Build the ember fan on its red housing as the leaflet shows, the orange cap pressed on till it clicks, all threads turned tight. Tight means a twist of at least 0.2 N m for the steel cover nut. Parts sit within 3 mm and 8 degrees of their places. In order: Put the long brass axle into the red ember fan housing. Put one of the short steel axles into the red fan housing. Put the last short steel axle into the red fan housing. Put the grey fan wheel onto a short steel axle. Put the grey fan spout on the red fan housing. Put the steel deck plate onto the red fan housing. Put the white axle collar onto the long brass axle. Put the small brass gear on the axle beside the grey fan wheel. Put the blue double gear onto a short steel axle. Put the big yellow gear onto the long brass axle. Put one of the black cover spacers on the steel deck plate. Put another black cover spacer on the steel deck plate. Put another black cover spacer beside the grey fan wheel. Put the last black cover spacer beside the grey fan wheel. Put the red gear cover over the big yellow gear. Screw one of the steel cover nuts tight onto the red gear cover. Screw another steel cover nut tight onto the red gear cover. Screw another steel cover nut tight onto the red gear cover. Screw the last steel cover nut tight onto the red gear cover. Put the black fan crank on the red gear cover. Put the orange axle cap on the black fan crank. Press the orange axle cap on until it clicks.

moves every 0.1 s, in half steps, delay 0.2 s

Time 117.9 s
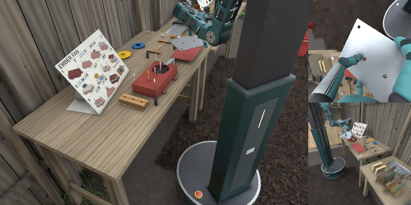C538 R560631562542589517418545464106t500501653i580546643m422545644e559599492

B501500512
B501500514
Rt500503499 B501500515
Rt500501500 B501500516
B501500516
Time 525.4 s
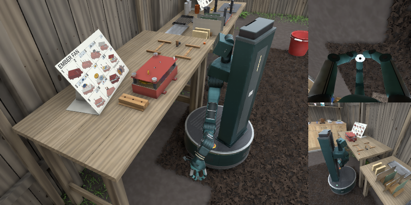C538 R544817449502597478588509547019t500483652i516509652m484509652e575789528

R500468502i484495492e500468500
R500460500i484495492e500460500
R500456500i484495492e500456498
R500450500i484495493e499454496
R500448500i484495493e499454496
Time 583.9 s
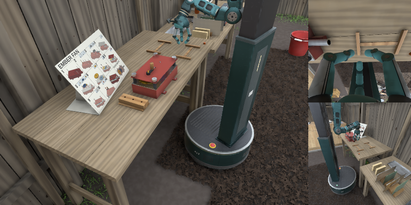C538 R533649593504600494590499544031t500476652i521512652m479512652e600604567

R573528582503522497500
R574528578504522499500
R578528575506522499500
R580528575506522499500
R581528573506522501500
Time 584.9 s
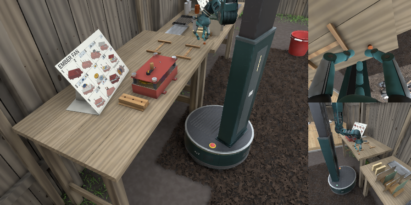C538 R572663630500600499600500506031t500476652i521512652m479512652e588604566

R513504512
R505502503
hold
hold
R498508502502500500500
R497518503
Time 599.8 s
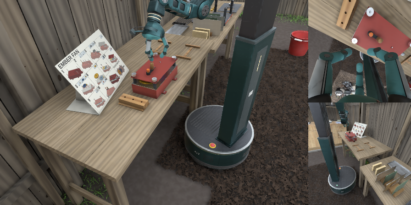C538 R488619490500600500547500588045t500469652i527516653m473515653e545585543

hold
hold
hold
hold
hold
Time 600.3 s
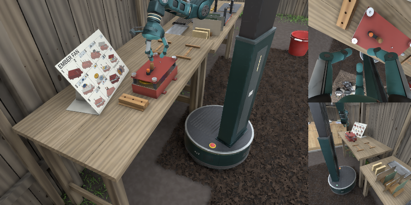C538 R487619490500600500547500588045t500469652i527516653m473515653e545585543

done
